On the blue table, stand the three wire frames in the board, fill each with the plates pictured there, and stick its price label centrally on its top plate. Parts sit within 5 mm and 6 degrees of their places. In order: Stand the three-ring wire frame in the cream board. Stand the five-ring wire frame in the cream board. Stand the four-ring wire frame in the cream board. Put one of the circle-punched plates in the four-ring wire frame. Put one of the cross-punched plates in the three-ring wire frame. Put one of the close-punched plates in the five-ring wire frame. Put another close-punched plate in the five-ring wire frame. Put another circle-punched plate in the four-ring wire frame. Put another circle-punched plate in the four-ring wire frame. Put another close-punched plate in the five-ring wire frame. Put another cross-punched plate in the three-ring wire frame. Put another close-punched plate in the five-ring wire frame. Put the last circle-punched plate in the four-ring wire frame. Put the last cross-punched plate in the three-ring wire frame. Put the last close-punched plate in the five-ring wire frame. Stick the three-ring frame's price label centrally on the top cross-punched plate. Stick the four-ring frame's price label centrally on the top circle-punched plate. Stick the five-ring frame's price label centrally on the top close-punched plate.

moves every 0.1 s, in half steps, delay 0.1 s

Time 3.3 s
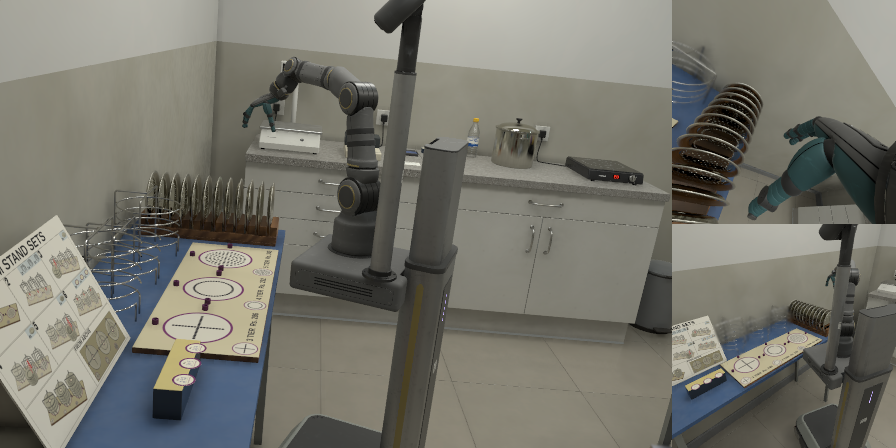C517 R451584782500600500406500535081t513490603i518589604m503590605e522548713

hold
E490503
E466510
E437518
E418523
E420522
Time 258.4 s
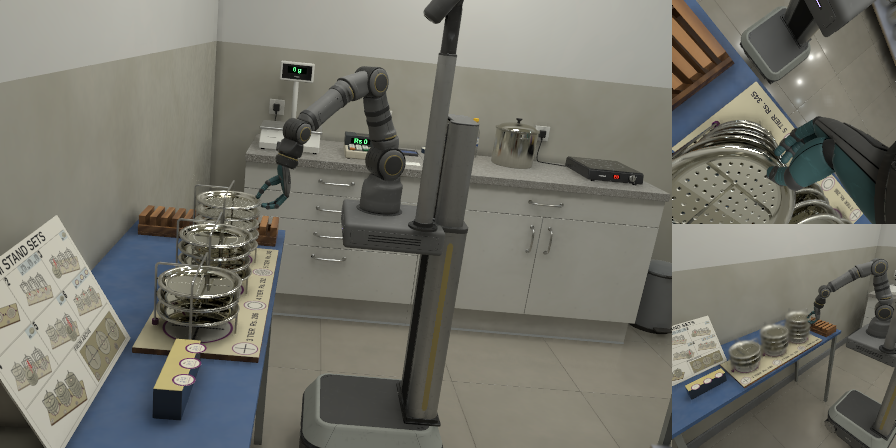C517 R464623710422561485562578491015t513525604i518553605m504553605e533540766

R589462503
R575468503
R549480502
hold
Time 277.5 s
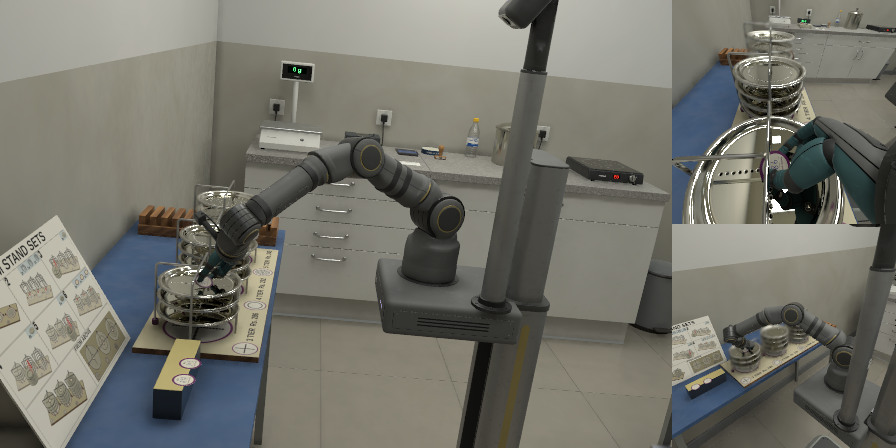C517 R444639596439579509542522588013t513522604i513558605m505536562e520569611

R496502501502488500500
R492502503504476499500i500499500
R493502505504468499500
R493500507502466500500
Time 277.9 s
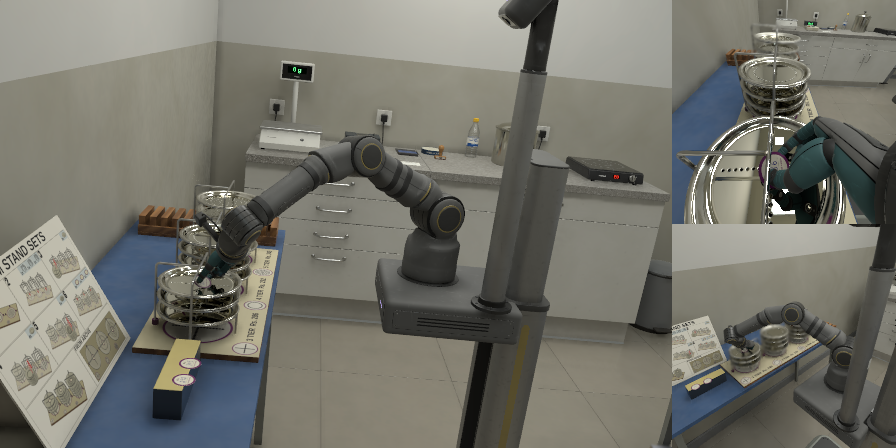C517 R443640596439579506536521591012t513522604i513556605m505536562e521568612

R495500505500474500500
hold
R498500502i500501500
Ri500502500
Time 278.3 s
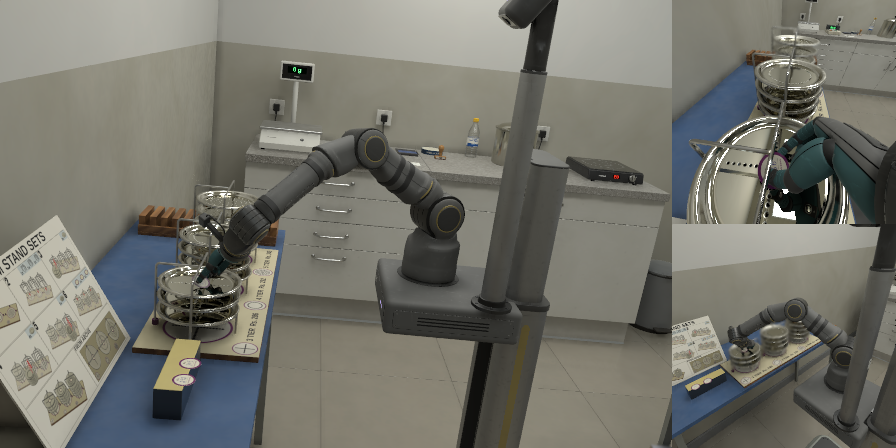C517 R443640596438579498523520595011t513522604i513555605m505536562e522564614

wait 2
R499500504
hold
R497500506i499502500
hold
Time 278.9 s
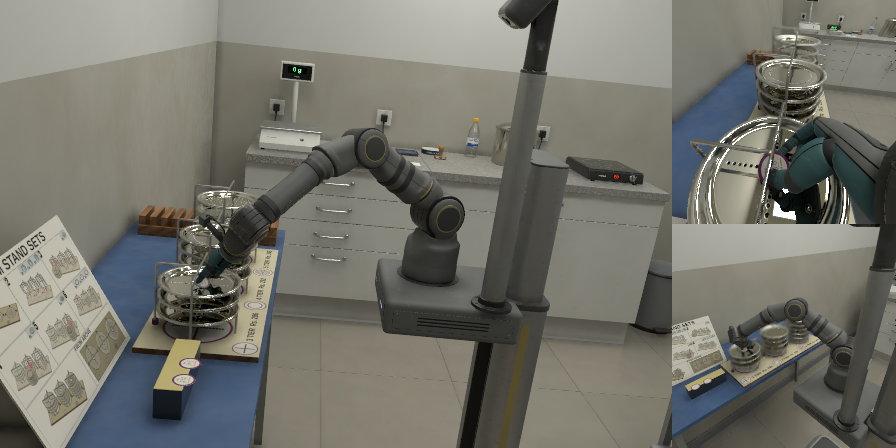C517 R442640596438579498523520595012t513522604i513556605m505536562e522564614

R497498506i499503501
R499500506
hold
hold
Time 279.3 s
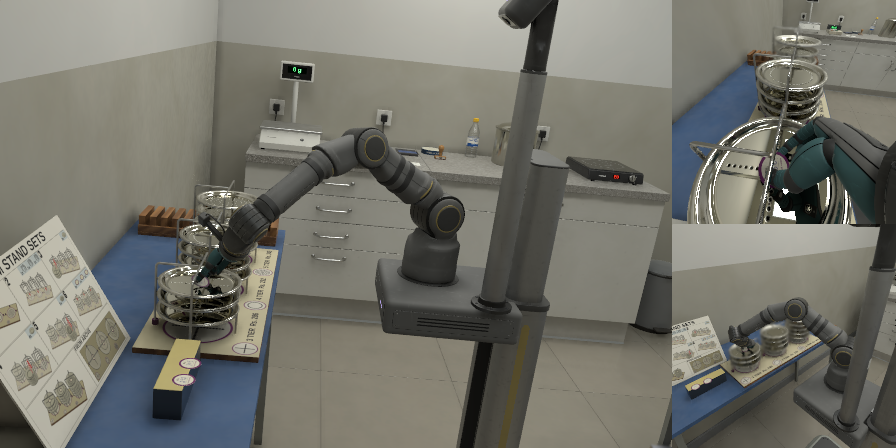C517 R442640597438579498523520595012t513522604i513557606m505536562e522564614

hold
R498502500514500496500
R498504498525500493500
R498506496533500492500
R499506496533500492500
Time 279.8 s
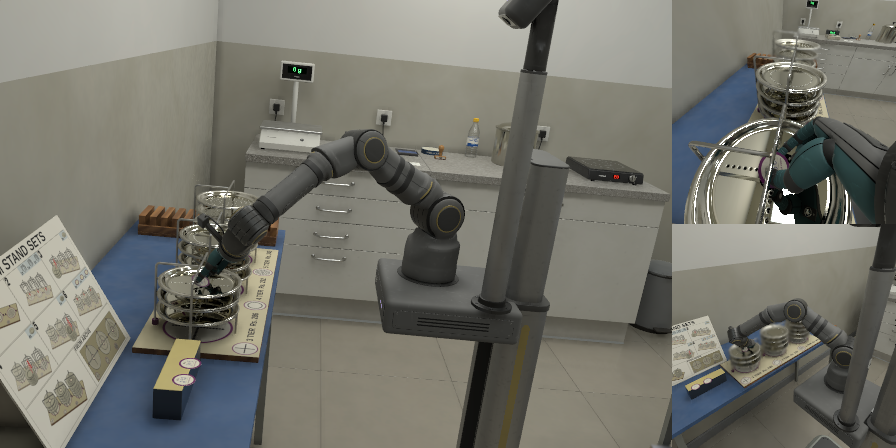C517 R442640597439579502523515596012t513522604i513557606m505536562e522565613

R500506500526500495500
R500504502520500495500
R499504506514500496500
R499504506512500496500t499497500i500502499
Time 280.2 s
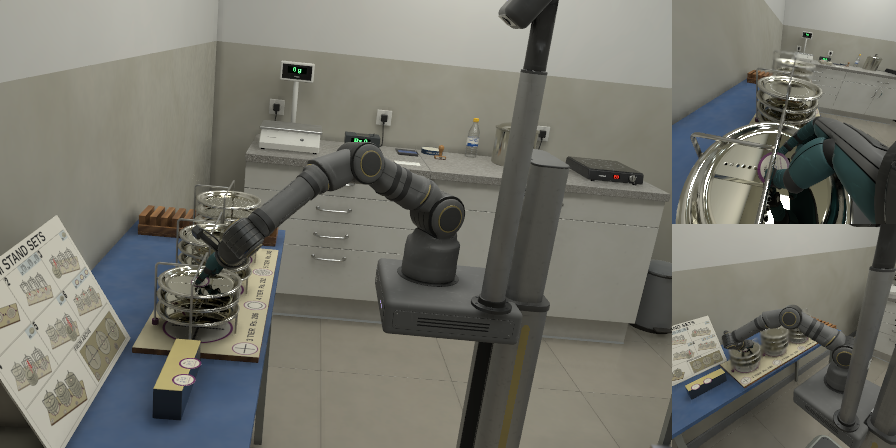C517 R442640597442580515523499597013t514522604i512559606m505536562e520571608

R499504506510500497500t498495500i500504499
R501504504510500497500t498495501i500503500
R499506504t497495501i500501500
hold
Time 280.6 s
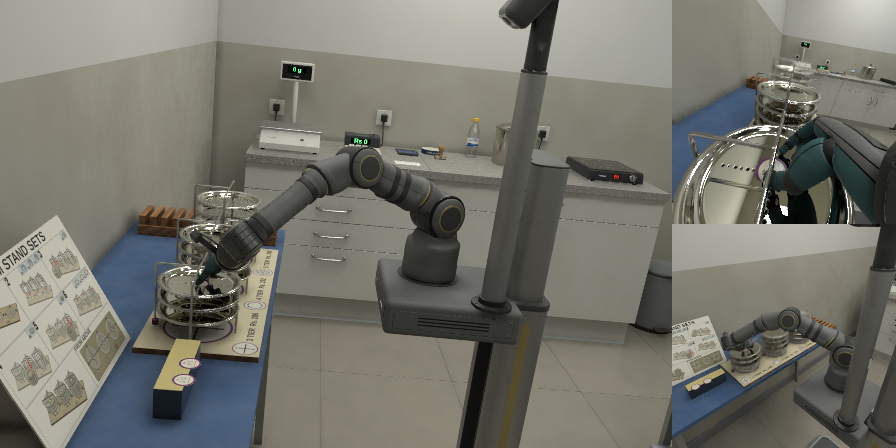C517 R442640597443580519523493597017t514519604i512562605m505536562e520573607

Rt496495500
hold
Rt496495500
hold
Rt495495501
hold
R498504502
R500498502t494495500
R504490501
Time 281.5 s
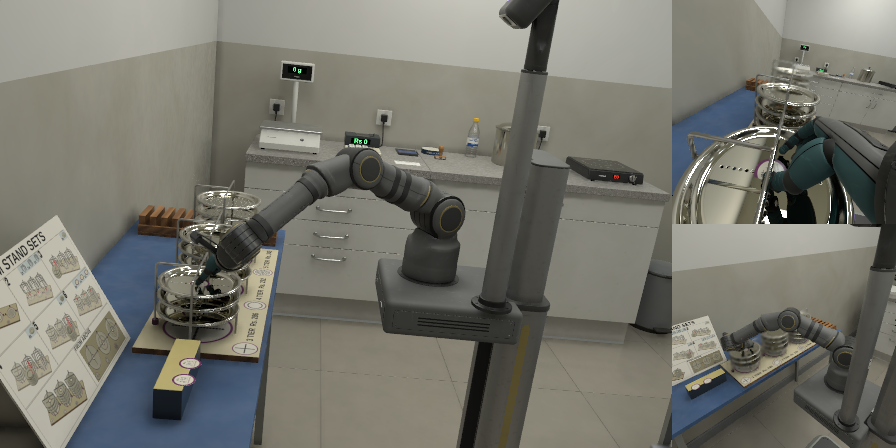C517 R442640598444580520523492597018t514518605i512561605m505536562e520574607

R514480500e514478498
R526470501500500500500
R541460503t500501500
R546462494494506503500t503506500i500495500
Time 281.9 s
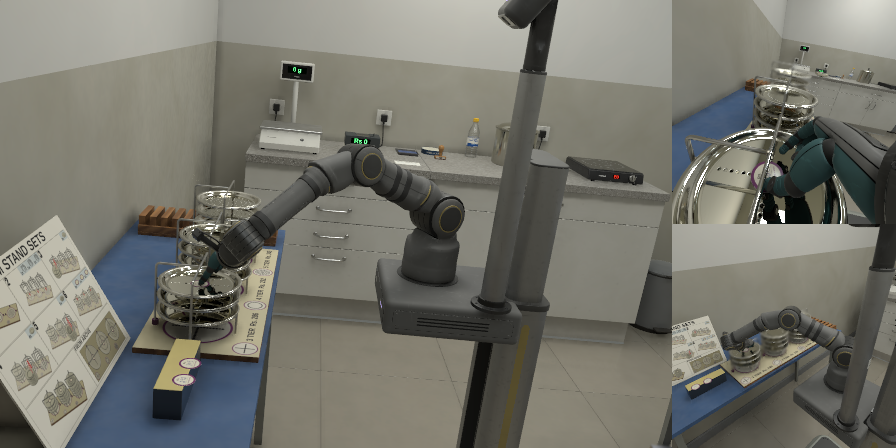C517 R444638597444580521523491597023t509514605i512561605m505536562e521571607

R539472477486516504500t504507500
R531484458477526507500t503506500i500495500
R523490443469530510500t501505500i500496500
R519492431463528513500t501502500i501498500
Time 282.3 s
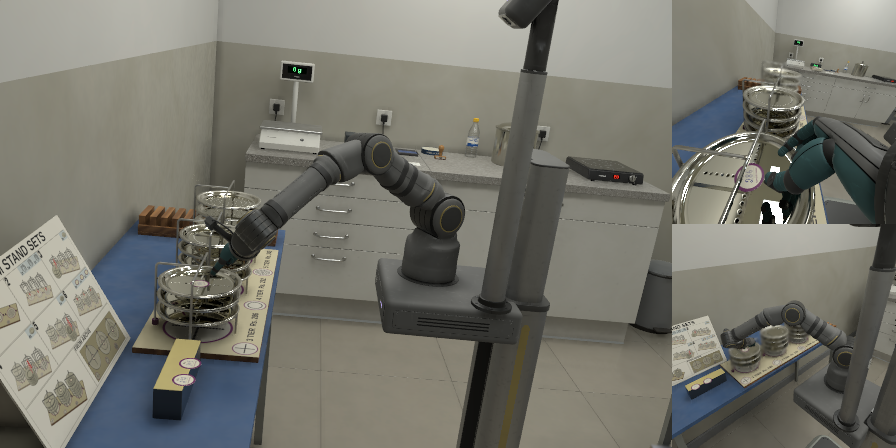C517 R451633594443580519529498596014t512520605i513557605m505536562e525566607

R516492419460522515500t501506499i501494499m500500499
R511494410458514518500t500501500i500499500m499500500
R508494404456506518500t500504499i500496499m500500499
R506498402454502520500t500500501i500502500m500500501
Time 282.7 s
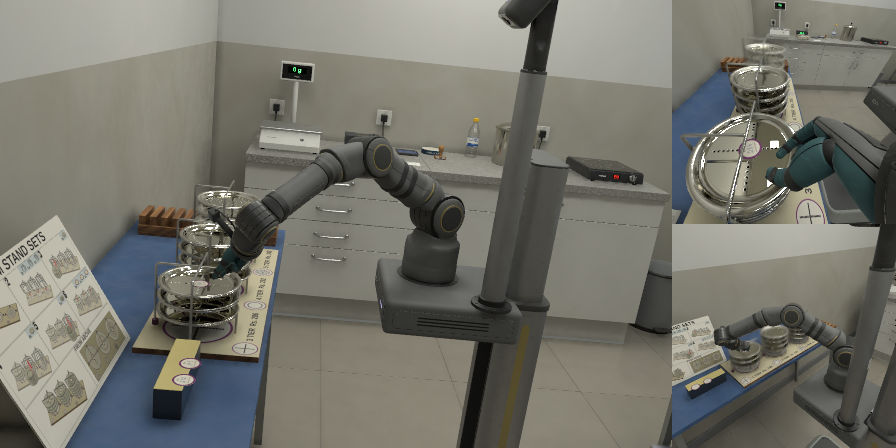C517 R453632582439579511541520589008t513524604i513552605m505536562e525567605

R506502402454500520500
R508512404454498520500t500499500
R510522408454494520500
R513532412454492518500i499501500
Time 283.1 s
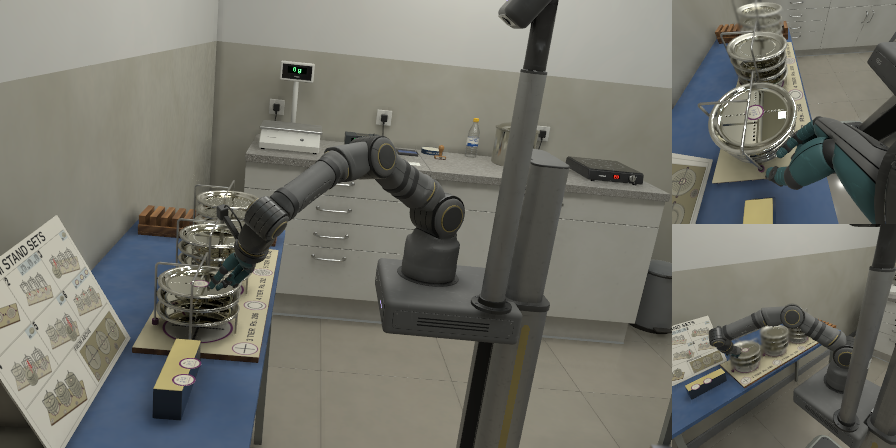C517 R454632565431572493538545580008t513524605i513554605m505536563e526566603

R513540416452490518500
R514546418452490518500
R514550418454490518500e511500489
R516552417454490516500e510506483
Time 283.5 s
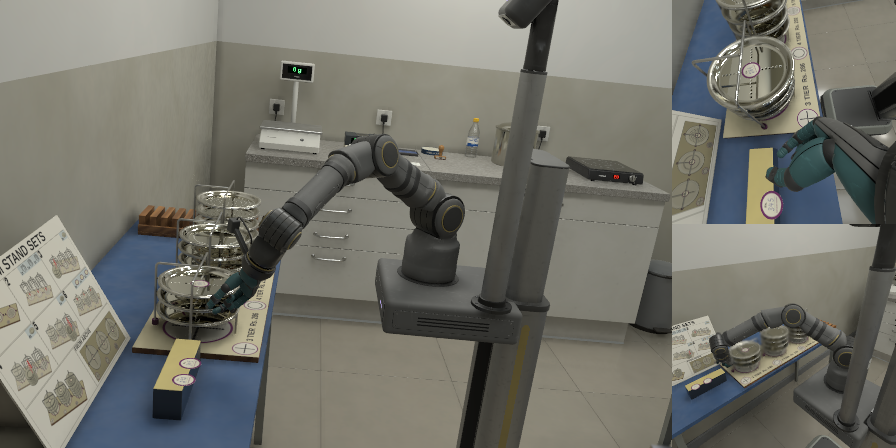C517 R456637550424559473529568567009t513524604i513555605m505536563e528565603

R516554417454488516500
R512554418454488518500
R510558418454490518500
R503560427462490515500
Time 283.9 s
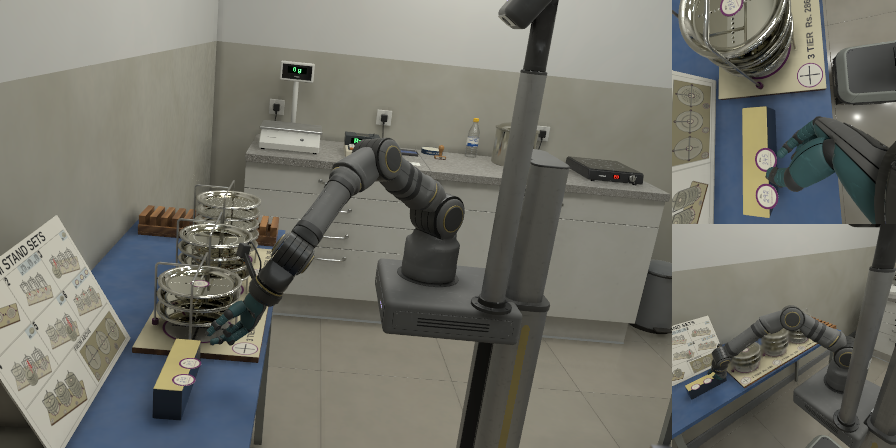C517 R458645536421543455518585549009t513524604i513555605m505536563e529567600

R491560445473492510500
R486548468485494506500
R486530486
hold
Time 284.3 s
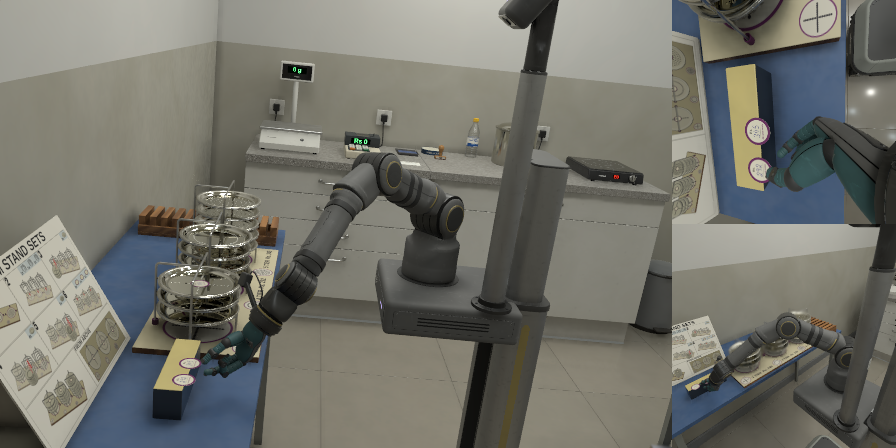C517 R457654525421529446511593534009t513524604i513555605m505536563e529574594

hold
hold
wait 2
R490502499
R480504499
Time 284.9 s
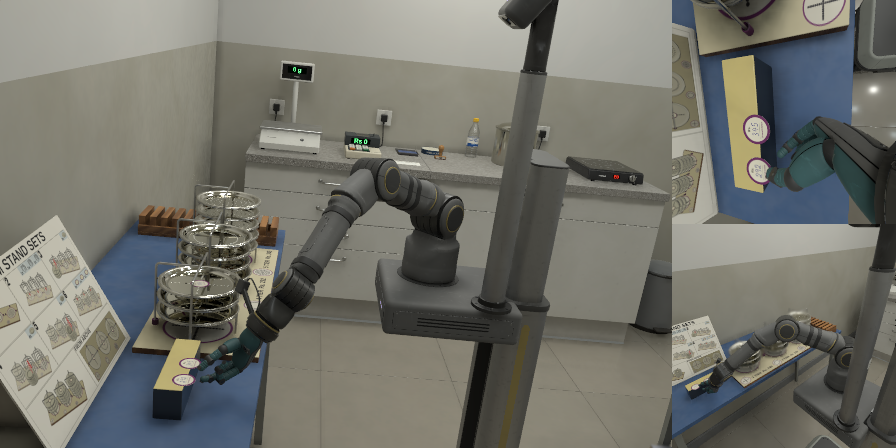C517 R456656524421528445510594533009t513524604i513555605m505536563e529575593

R475504497498502500500
R475504497
R483500496
R488500498500500500500
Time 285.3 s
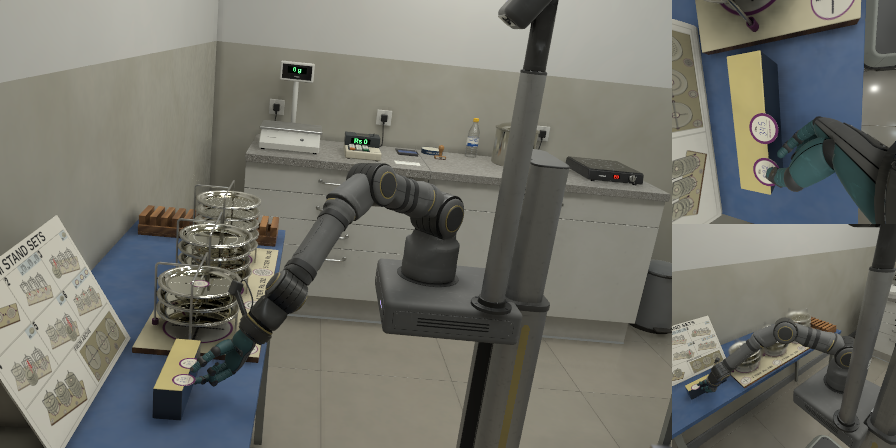C517 R453657523421527445510594532009t513524604i513555605m505536563e527578593

hold
hold
R500500502
Rt500502500i500498500
Rt500504500i500496500
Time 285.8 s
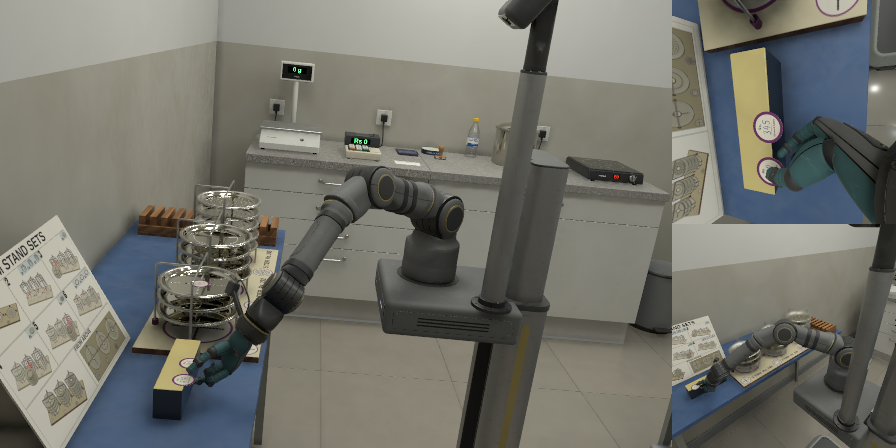C517 R452657523421527445510594532009t513524604i513555605m505536563e526580593

Rt500504500
Rt500504500i501496500
Rt500504500i501496500
Rt500504500i501496500
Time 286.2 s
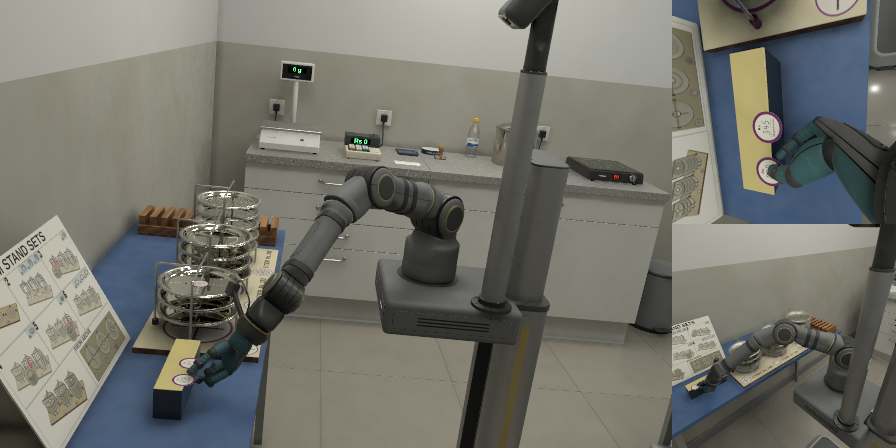C517 R452657523421527445510594532002t513529604i513550605m505536563e526580593

Rt500504500i500496500
Rt500504500i500496500
Rt499504500i500495500
Rt500504500i501495500
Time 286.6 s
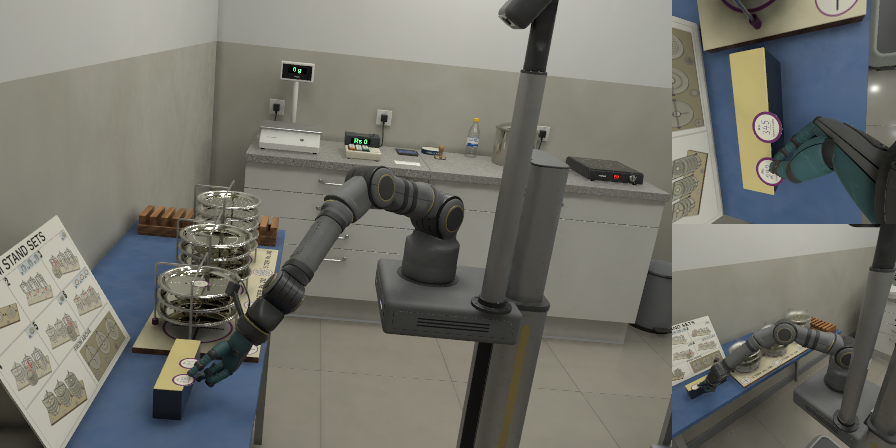C517 R452657523421527445510594533000t513533604i514546606m505536563e526580593

Rt500502499i501497499m500500499
Rt500506498i501493497m500500498
Rt500504498i500495498m500500497
Rt500505498i501494498m500500497
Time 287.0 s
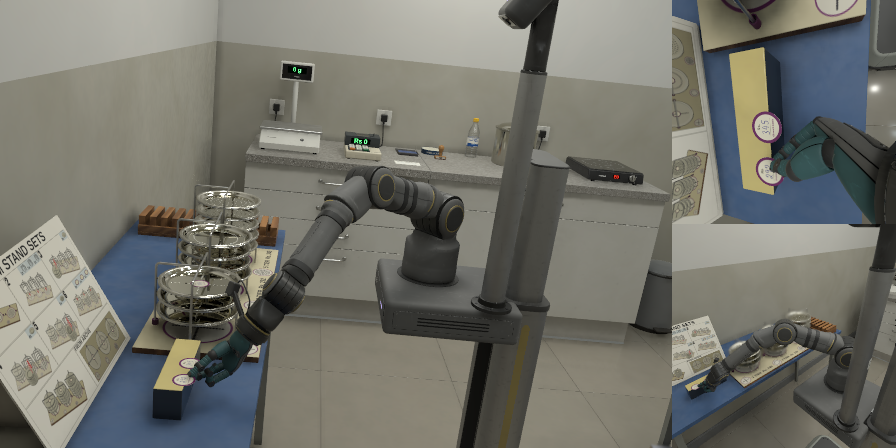C517 R452657523421527445510594532000t513535604i514544605m505537561e526580593

Rm500500497
Rm500500497
hold
hold
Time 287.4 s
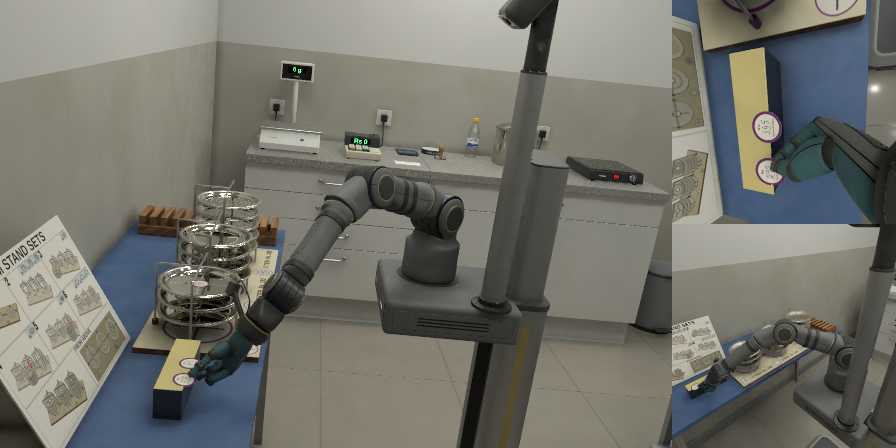C517 R452657523421527445510594532000t513535604i514544605m505537558e526580593

R498494502
R498490502
R498482500508500499500
R498472500516500496500t501505499i501494498m500500499
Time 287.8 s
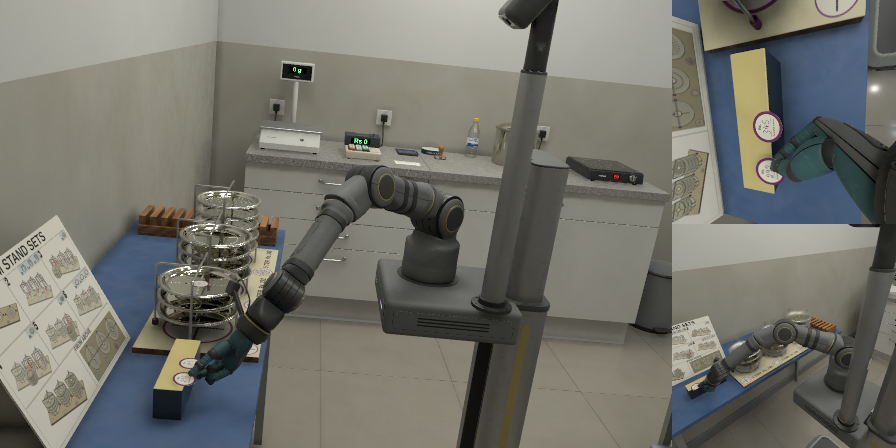C517 R452656523421527445510594533000t513535604i514544605m505537557e526580593

R500456498525500493500t501506498i501493497m500501498
R502442504533500490500t501507498i501492497
R506434528537502487500t501504499i501496499
R507432556534506485500t501505499i501495499
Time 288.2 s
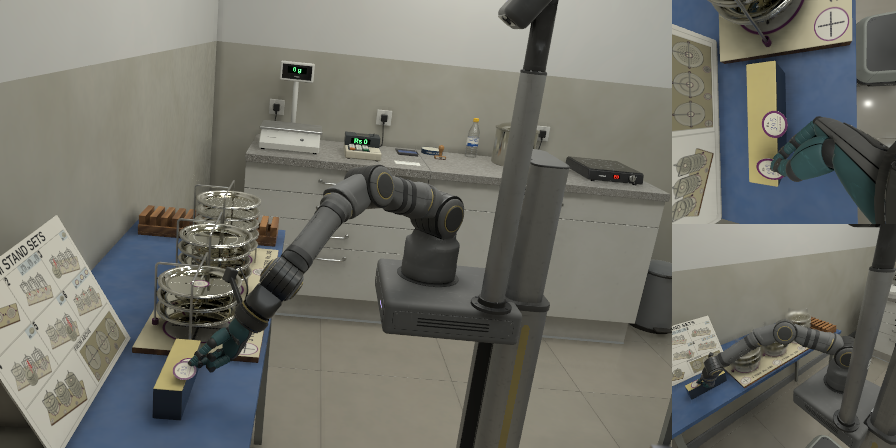C517 R452650523422538450513588545000t513535604i514544605m505538555e526580594

R507434588531508488500t501506498i501494498
R510438610527512488500t501507498i501492497m500500499
R508440626525512491500t501508497i501491497
R509442632525514491500t501509496i501491496m500500498
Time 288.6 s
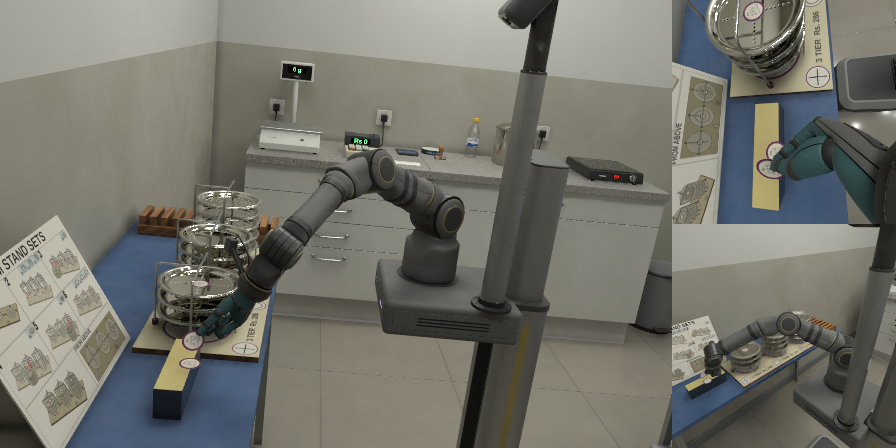C517 R453640537423551461521578559000t513535604i514544605m505538555e526573598

R509444632523514491500t502510496i502490496e521426556
R509446632523514491500
R507452636519512491500
R504458639515510494500
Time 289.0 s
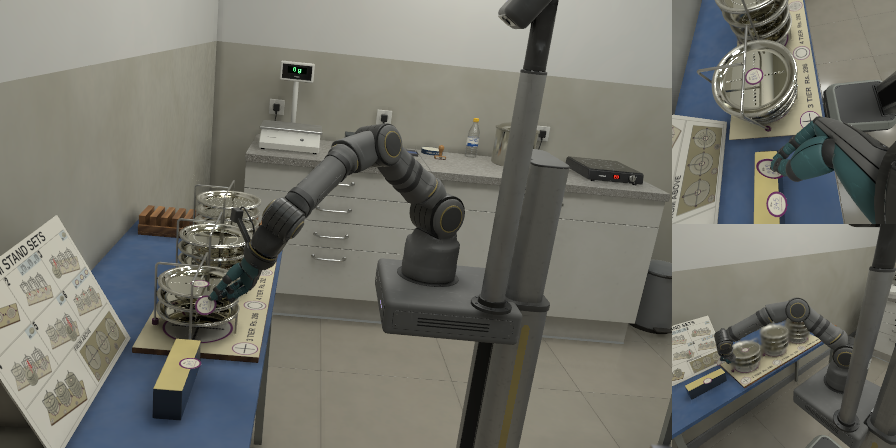C517 R455632558424558473529569566000t513535604i514543605m505538553e529560607

R502466643
R501472645
R499478645
R499480645t502508497i501492497
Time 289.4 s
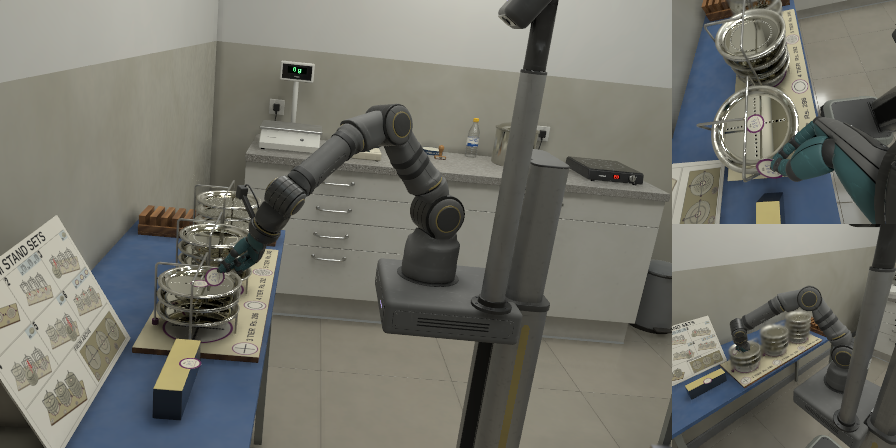C517 R455626580424561478532565569000t513535604i515543605m505538553e534550618

R498480643t502510496i501491496
R498480643t501506498i500494498
R500480643t501504499i500496499m500500501
R498482643m500500502
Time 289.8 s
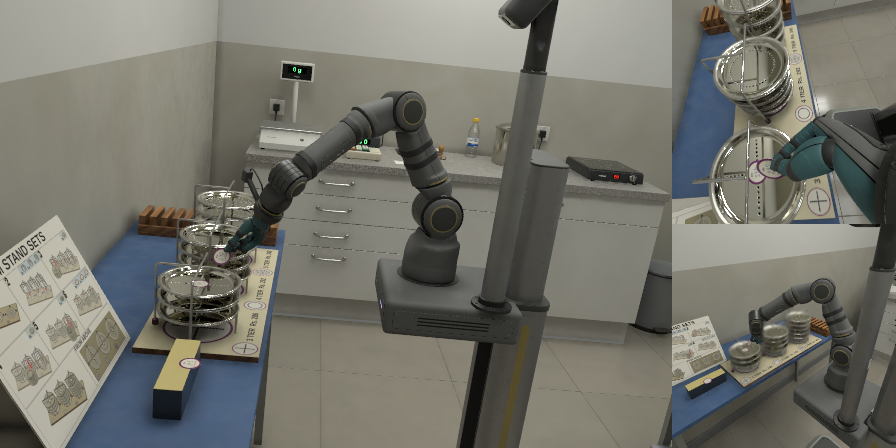C517 R455623603424561478533565569000t513535604i514544606m505538553e542543628

R498484643
R498488643m500500502
R498494643
R498498643
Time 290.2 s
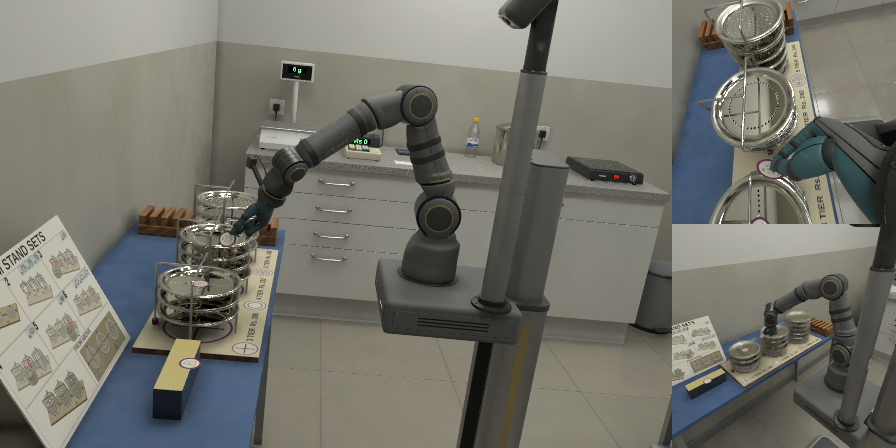C517 R455621626424561478533565569000t513535604i514544606m505537555e549540634

R492504642
R485508635
R480510613
R481510585
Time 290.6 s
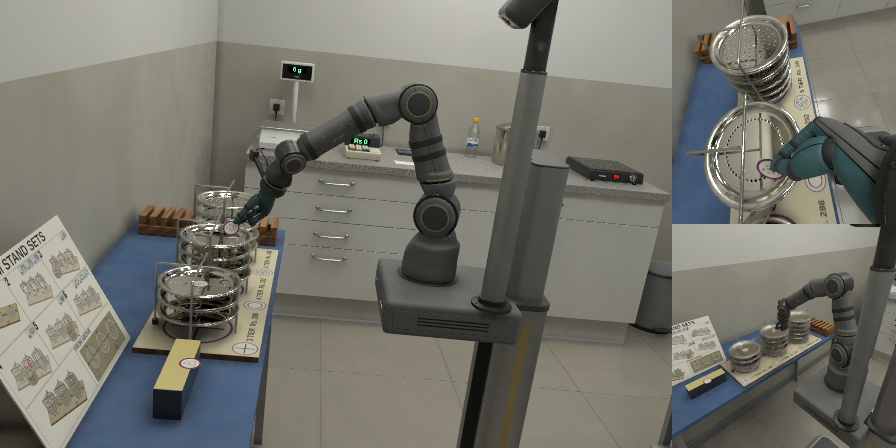C517 R453621648424561478533565569000t513535604i514544606m505538556e551539639

R489508552
hold
hold
hold
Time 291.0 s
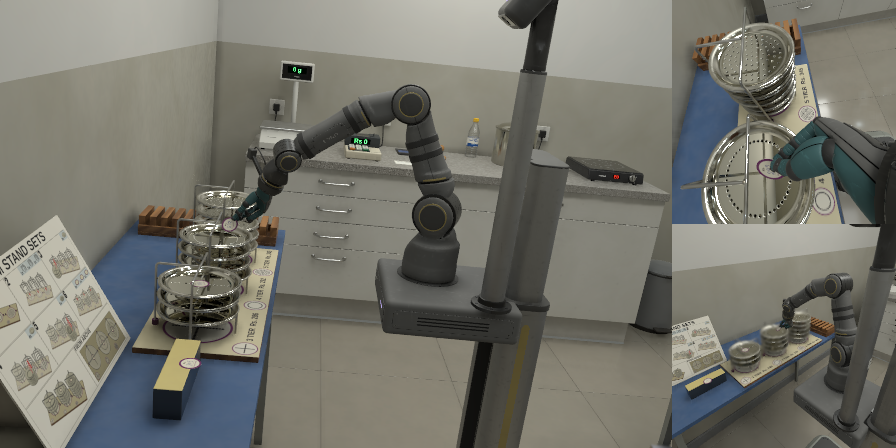C517 R452623657424561479533565569000t513535604i514544606m505538556e548540642

hold
R473508493
R452516488
R444526487
R457530491
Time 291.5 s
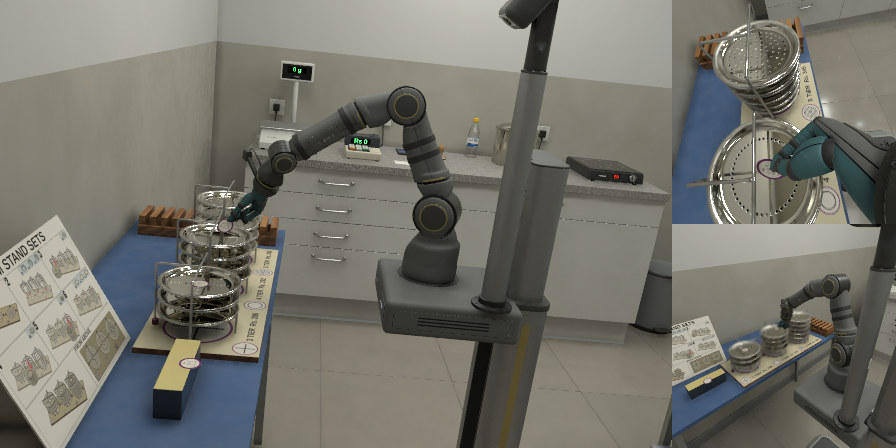C517 R447624656424562479533564569000t513535604i514544606m505538556e546542643

R475526495
R490520499502500500500t501503499i500497499
R496512499508498497500t500501500i500499500
R500508498515500494500t500499500i500501500
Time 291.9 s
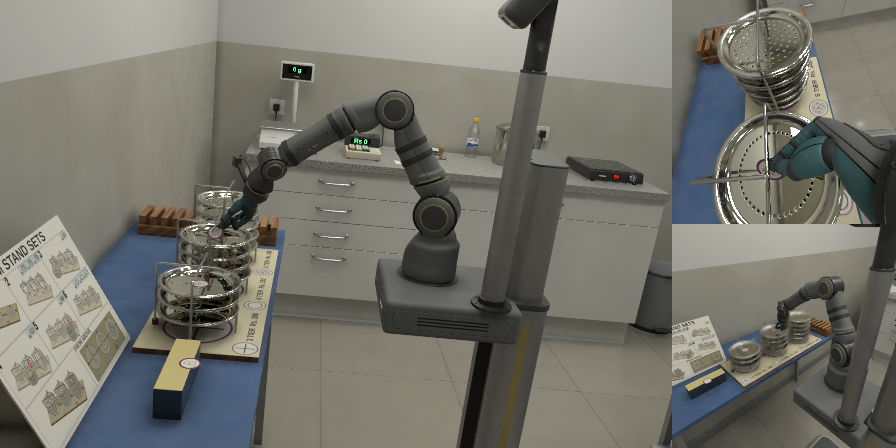C517 R443628655424562479533564569000t513535604i514544606m505538556e540545643

R499504496521500491500t500499500i500501500
R499504496527500488500t500498500i500502500
R499506494528500486500t500498499i499504500e478512471
R499508492532500484500t500495500i499509500m500500501
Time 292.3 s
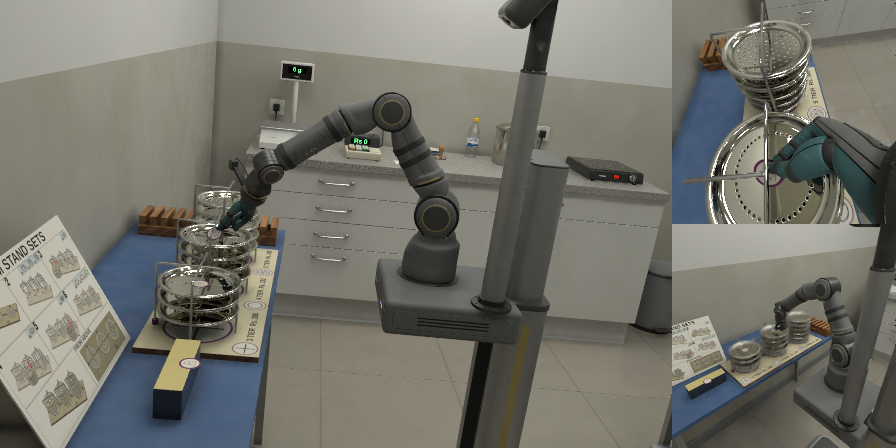C517 R443629654428568486536554576000t513532605i514544606m505538556e538546641

R497506492534500483500t500489499i498515498m500499504
R497506492534500483500t500492500i499515497
R495504493534500483500t500496500i499512497m500499504
R495504491532500486500t500498500i500509498
